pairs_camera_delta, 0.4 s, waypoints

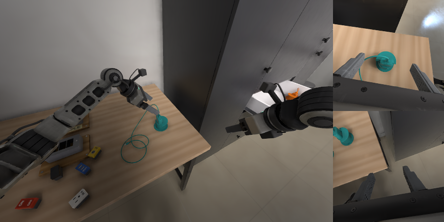R 251 56 409, -17 30 94, 94 -22 24, 64. L -65 -30 545, 60 42 68, 36 62 -70, 104. Base. Head 6 42. Camera 625, 0 -74 -67

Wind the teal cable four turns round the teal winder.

R: position x=+0 y=+0 z=+0 rotation rx=+0.0 ry=-0.1 rz=+0.0 | L: position x=+38 y=-11 z=+8 rotation rx=-9.3 ry=-17.2 rz=+18.9 | base forward=+0 left=+0 turn_left=+0.0 | head pan=-0.1 tilt=+0.0
